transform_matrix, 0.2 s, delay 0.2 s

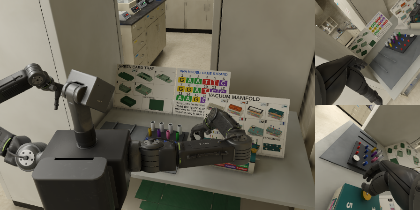R 459 -401 905, 0 0 -100, 57 82 0, 10, tips 14 32 102, 20 54 105, 6 54 105, -8 34 55, -18 33 50. L 399 207 1174, 0 0 -100, -91 42 0, 81, tips 13 10 103, 18 -89 104, 3 -90 105, -11 -90 102, -24 -88 86. Base. Camera -673 -292 1780, 86 6 -50, 5 -100 -4
right matrix: -0.823 0.568 -0.001 0.459 0.568 0.823 0.000 -0.401 0.000 0.000 -1.000 0.905; gripper: 0.010; thumb: 0.014 0.032 0.102; index: 0.020 0.054 0.105; middle: 0.006 0.054 0.105; ring: -0.008 0.034 0.055; little: -0.018 0.033 0.050
left matrix: -0.421 -0.907 0.001 0.399 -0.907 0.421 0.000 0.207 0.000 -0.001 -1.000 1.174; gripper: 0.081; thumb: 0.013 0.010 0.103; index: 0.018 -0.089 0.104; middle: 0.003 -0.090 0.105; ring: -0.011 -0.090 0.102; little: -0.024 -0.088 0.086
base: 0.000 0.000 0.000

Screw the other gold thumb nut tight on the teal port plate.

right matrix: -0.824 0.567 0.001 0.459 0.567 0.824 0.003 -0.402 0.001 0.003 -1.000 0.904; gripper: 0.000; thumb: 0.014 0.043 0.099; index: 0.019 0.045 0.103; middle: 0.005 0.046 0.102; ring: -0.008 0.034 0.053; little: -0.018 0.033 0.048
left matrix: -0.421 -0.907 0.001 0.399 -0.907 0.421 -0.001 0.206 0.000 -0.001 -1.000 1.174
